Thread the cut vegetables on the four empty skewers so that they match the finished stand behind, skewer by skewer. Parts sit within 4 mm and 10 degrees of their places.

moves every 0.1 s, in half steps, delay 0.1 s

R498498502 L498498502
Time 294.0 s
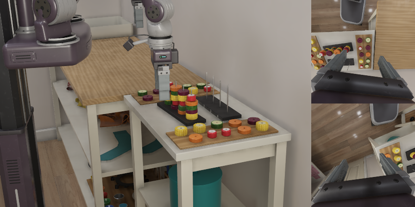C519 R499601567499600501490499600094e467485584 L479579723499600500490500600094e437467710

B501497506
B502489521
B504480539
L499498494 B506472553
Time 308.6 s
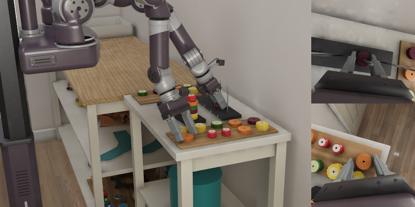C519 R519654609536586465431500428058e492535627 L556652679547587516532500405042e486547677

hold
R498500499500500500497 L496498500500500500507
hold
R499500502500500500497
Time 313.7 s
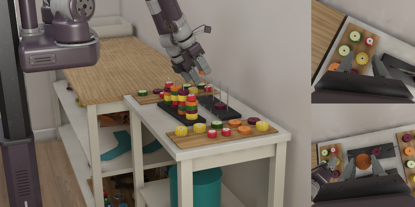C519 R543621691547587516532500405045e487513653 L534644734542587526554500416056e479532710

hold
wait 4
R509498499
R520498503 L498500499
R531500507 L498510499
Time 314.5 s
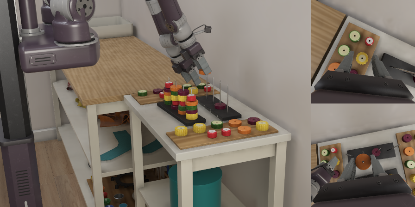C519 R543621691548587516532500405045e487514653 L534644734542587527554500416056e479532710

R535502509 L500522500
R529506507 L501532498
R518508503 L499536497
R508510501 L497530497
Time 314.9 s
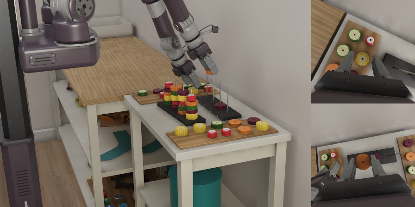C519 R550622693547587516532500405045e491517653 L534649734542587526554500416056e480536710

R501510498 L496520499
R497514497 L498510499
R497520497 L496506499500500500497
R499526497
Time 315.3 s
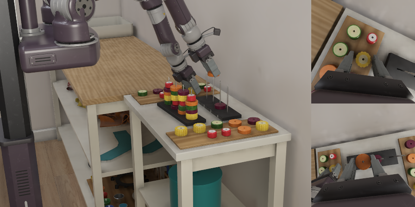C519 R551625693547587516532500405045e492520653 L534654734542587527554500416056e480541710

R499534497 L499498497
R497548497 L499498497501500498497
R497560497
R498568499 L498498499500500500497
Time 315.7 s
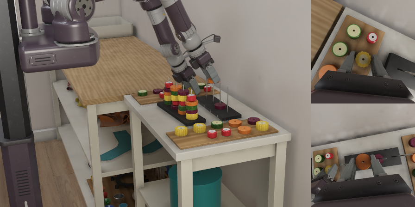C519 R551632693547587515532500405045e493527654 L534654734542587527554500416050e480542710

R498572499
R497564497 L498498499500500500497
R497548497
R499530497 L499498497500500500497
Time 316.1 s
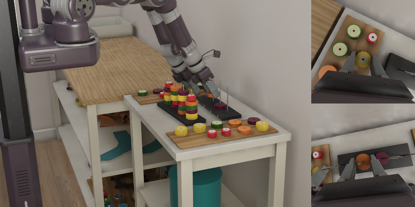C519 R551647693547587515532500405045e493541655 L534654734542587527554500416044e480542710

R498518499
R498508499
R499504497500500500506
R499500497
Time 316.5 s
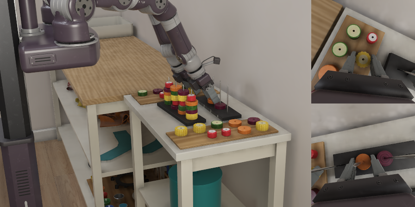C519 R551652693547587516532500405045e493546655 L534654734542587527554500416043e480542710

hold
hold
hold
hold
R489486494 L496484499
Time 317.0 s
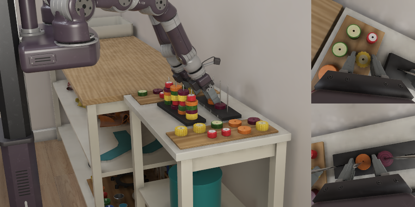C519 R551652693547587515532500405051e493547655 L534654734542587527554500416043e480542710

R482470491 L497468497
R473450486 L498446495
R467440473500500500503 L498430489500502500500
R472440443500502500500 L500414472500508500500
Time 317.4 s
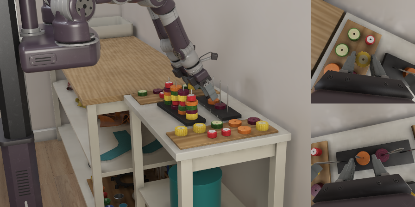C519 R548645692548587516532500405053e492540655 L534647734542587527554499416043e479536710

R481452409500506500500 L503408452502516501500
R493468388500508500500 L506418427502526501500
R502482381500512500500 L510434412500530500500
R506490381499514502500 L510450412500526500500
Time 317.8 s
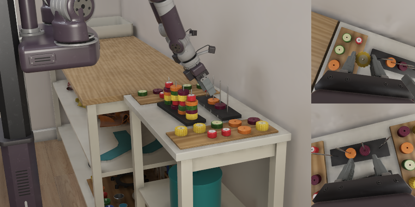C519 R545637675549586515528500404054e490527645 L535630723546586521542500409043e477520705

R506492381499516502500 L509458424500518500500
R508496381497514501500 L507468441
R507502385498512499500 L503478456
R506514398498508499500 L502484471
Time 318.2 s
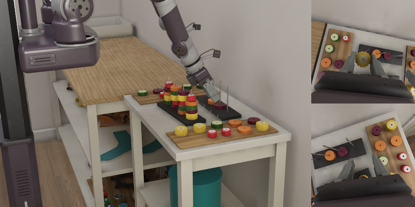C519 R547635651549587510519500402054e489524630 L537622709548586517532500405043e476512696

R504526416 L500490483
R501534445 L498494493
R500534470
R498526489
